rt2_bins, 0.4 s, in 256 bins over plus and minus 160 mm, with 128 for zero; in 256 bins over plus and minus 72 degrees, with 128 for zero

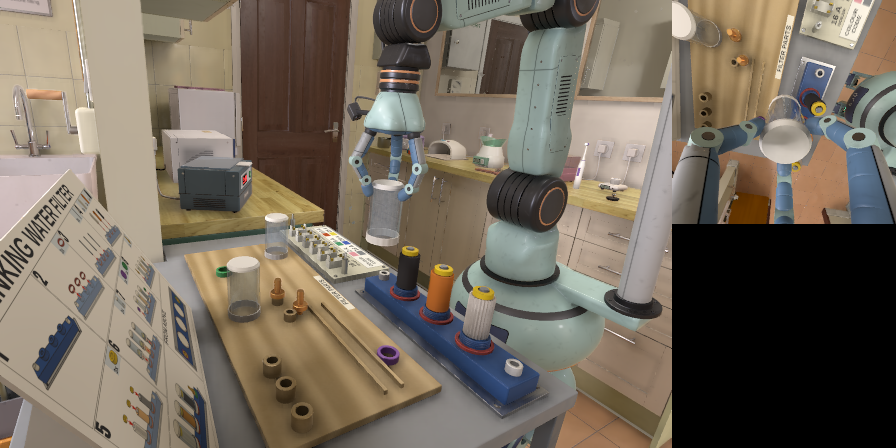R 337 -5 250, 0 -1 -100, -96 29 0, 48, tips 0 -31 146, 29 18 146, -26 16 146. Base. Camera 719 475 382, -49 -82 -31, -87 50 6

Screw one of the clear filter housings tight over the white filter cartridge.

0 98 196 127 129 128 151 196 128 128 128 128 128 128 128 128 128 128 128 128
